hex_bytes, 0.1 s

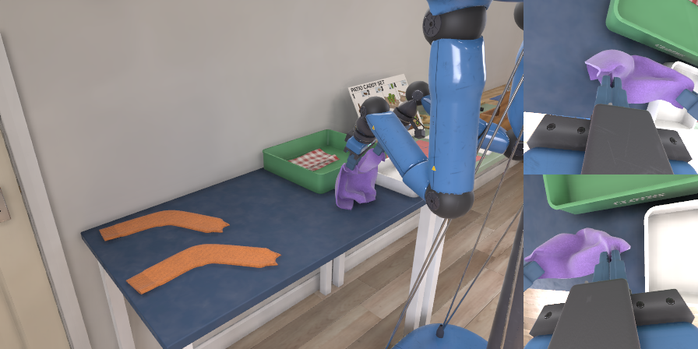R 376 500 1272, -43 89 16, 70 22 68, 5. L 263 500 1166, -14 89 44, 70 -22 68, 4. Base. Camera 1477, -2 41 91, 100 4 0

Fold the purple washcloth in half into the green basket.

8E983C7327E286A844F3B8FD89B76D7CB83D842FFF800800800
